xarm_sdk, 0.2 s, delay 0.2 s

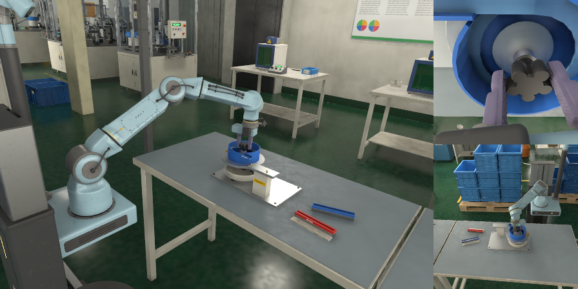R 652 -259 157, 0 0 -100, -22 98 0, 41. Base. Camera -349 -995 661, 68 63 -38, 69 -72 4
arm.set_servo_cartesian([651.8, -259.3, 156.8, 179.9, -0.2, -167.2])
arm.set_gripper_position(481)
base.move(0.0, 0.0, 0.0)

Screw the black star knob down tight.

arm.set_servo_cartesian([640.6, -256.3, 155.7, 180.0, 0.2, -205.7])
arm.set_gripper_position(365)
base.move(0.0, -0.1, 0.0)
